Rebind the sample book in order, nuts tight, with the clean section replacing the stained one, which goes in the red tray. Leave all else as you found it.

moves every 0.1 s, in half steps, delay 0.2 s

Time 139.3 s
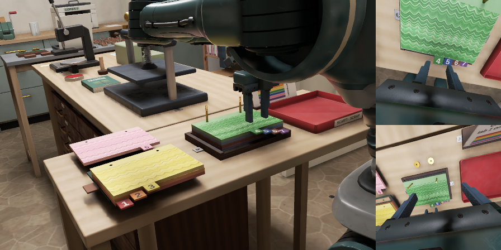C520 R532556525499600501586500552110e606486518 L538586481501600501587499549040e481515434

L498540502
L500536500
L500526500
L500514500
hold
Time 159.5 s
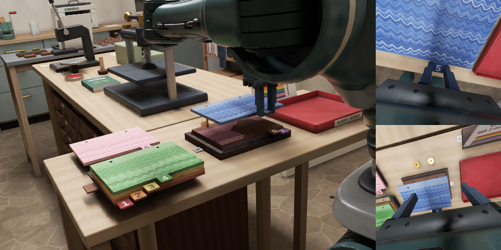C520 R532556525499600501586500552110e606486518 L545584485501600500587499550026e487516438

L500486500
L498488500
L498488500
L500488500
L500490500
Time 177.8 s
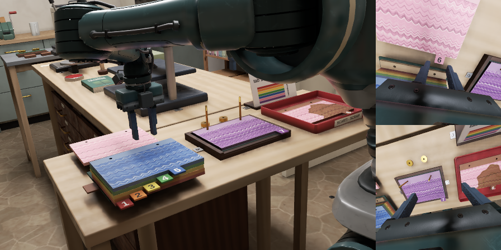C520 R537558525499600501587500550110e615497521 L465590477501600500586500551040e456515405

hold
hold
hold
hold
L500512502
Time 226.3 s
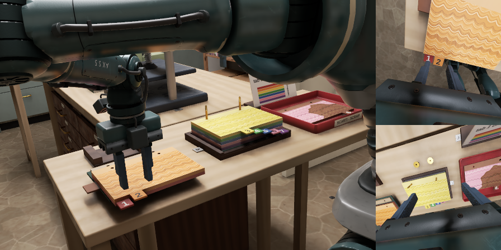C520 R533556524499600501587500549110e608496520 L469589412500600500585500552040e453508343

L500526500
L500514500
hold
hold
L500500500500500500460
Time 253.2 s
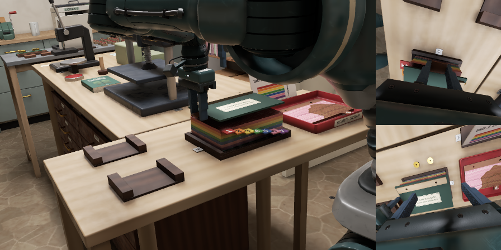C520 R533556524499600501587500549110e608496520 L501583485501600500450501587035e467507422

L500508502
L500510500
L500510500
L500510500
L500510500
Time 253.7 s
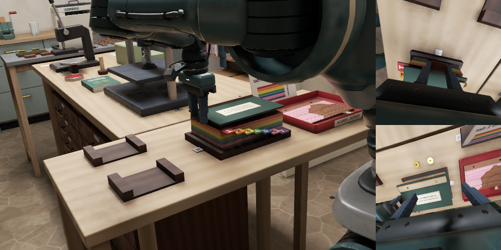C520 R533556524499600501587500549110e608496520 L501586486501600500450500587035e467509422

L500510500
L500510500
L502508500
L502506500
L500498500
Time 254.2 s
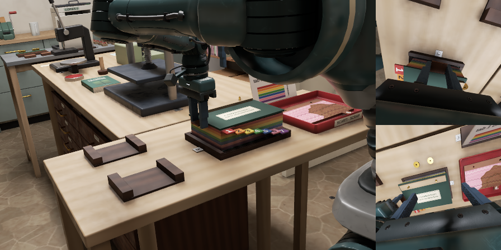C520 R533556524499600501587500549110e608496520 L501589486501600500450500587035e468511422

hold
hold
hold
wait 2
R495514505500500500460 L502500500500500500515
R488534512500500500460 L502498500
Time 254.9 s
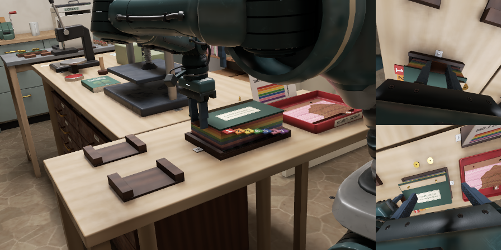C520 R533556524499600501587500549110e608496520 L501589486501600500450500587035e467511422

R479562521500500500460 L500486500
R470582528500500500460 L497466496
R466596533500500500460 L490442483
R464600533500500500462 L479426465
R466598533 L465436440
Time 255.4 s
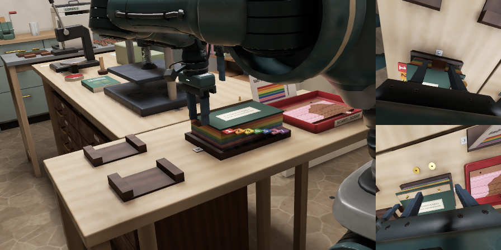C520 R528570529499600501587500549075e603502521 L501584485501600500450500587050e467509422

R466590531 L454456420
R473570524 L449468408
R482546515 L449472408
R491522509 L448472406e464482400
L447472407e471482397
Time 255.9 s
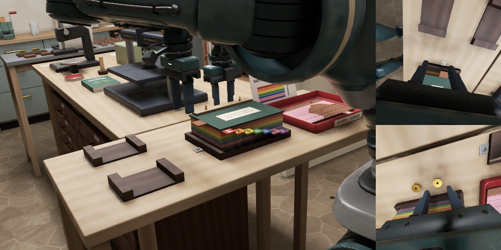C520 R520592537500600501587500549042e591515518 L490571467501600500450500587050e456500404

L449474408
L452476414
L463482435
L476488457
L489494479
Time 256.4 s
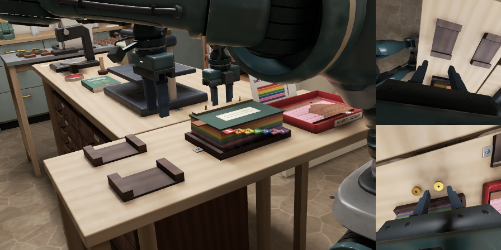C520 R519594537499600501587500549042e589517517 L478564444501600500450500587050e449497377

hold
hold
hold
R500512500
R502526500
R502538498
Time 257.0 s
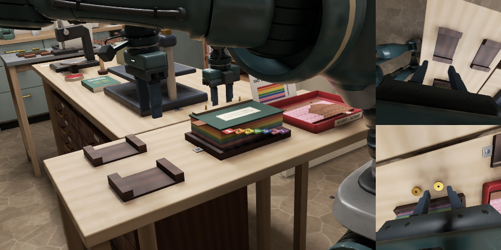C520 R519594537499600501587500549042e589517517 L476563440501600500450501587050e449498370

R502540500
R500536500
R500528500
R500514500
hold
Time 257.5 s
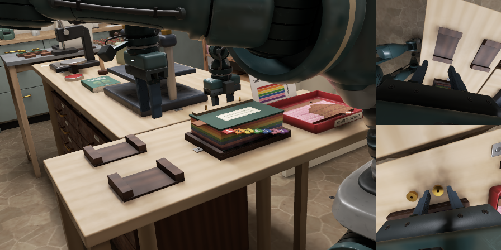C520 R520602537499600501587500549042e587522516 L476563440501600500450501587050e449498370

hold
hold
R500500500500500500474
hold
hold
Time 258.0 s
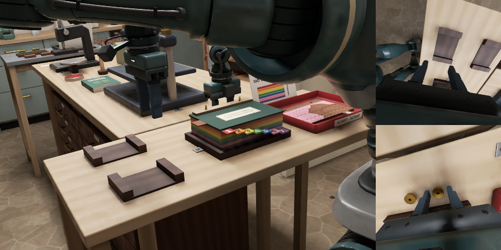C520 R520604537499600501587500549041e587523516 L476563440501600500450501587050e449498370

hold
hold
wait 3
R500482500
R500462500
R498432500
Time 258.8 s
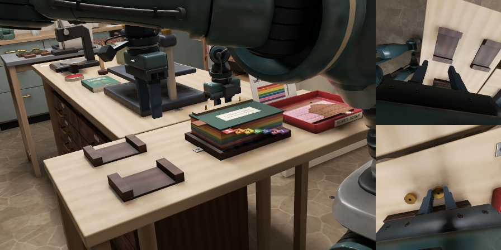C520 R520604537499600501587500549025e587523516 L476563440501600500450501587050e449498370

R498414500500498500500
R500422500500486500500
R504446497500472500500
R505468495500464500500e511478505
R505478493500458500500e507480505
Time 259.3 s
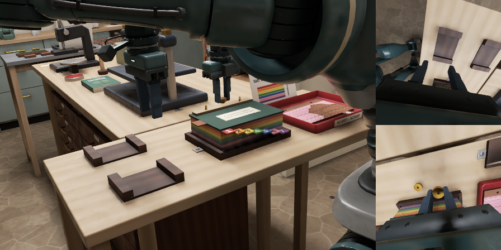C520 R520587537499600501584500555025e590514518 L476563440501600500450501587050e449498370

R505482491500442498500
R507482489500426498500
R509480489500412500500
R510482486500406500500 L500500500
R510486486500400498500
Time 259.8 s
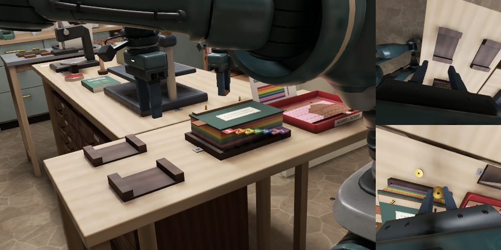C520 R521581535499600501546499589025e593510519 L476563440501600500450501587050e449498370

R510488486500400498500
R510488486500400498500
R510486486500400500500
R510486486500398500500
R512488486500400498500e514490502
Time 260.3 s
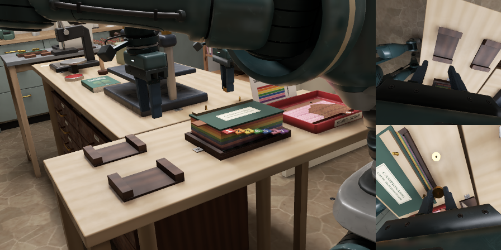C520 R524577531499600501460499591025e597509520 L476563440501600500450501587050e449498370

R510488484502400498500e508488501
R510488484502400498500e512490500 Le500496500
R512488486500400498500e514496502
R510484486500398498500e516494502
R510490484500398498500e510496501
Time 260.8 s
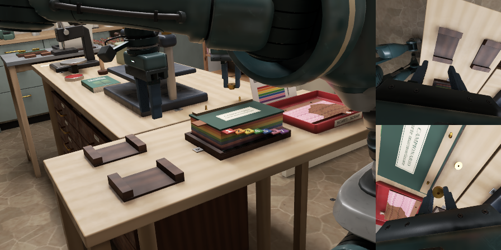C520 R527574528499600501403499525025e601507520 L476563440501600500450501587050e449498370

R510488486500400498500
R510486486500400498500
R510486486500402498500
R510490486500406498500
R509492489500416498500
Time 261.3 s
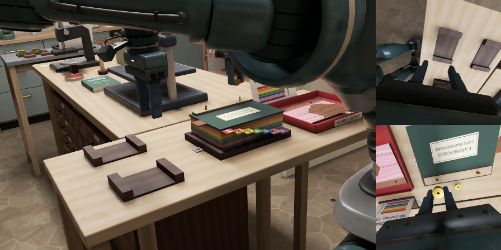C520 R529570524500600501421500439025e604506521 L476563440501600500450501587050e449498370

R507496491500436500500
R505500495500460500500
R502500498500480500500
hold
hold
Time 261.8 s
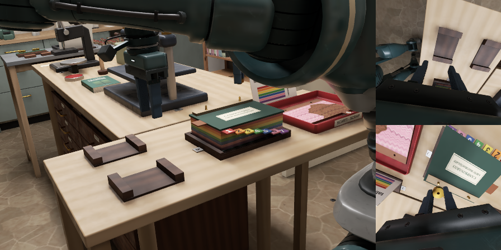C520 R531569522500600501467501406025e606506521 L476563440501600500450501587050e449498370

R500500500
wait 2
R500512500
R500524500
R500534500
R500536500
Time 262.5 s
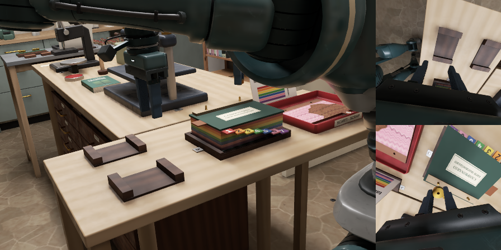C520 R531571522500600501468501405025e606506521 L476563440501600500450501587050e449498370

R500532500
R500522500
R500510500
hold
R500500500
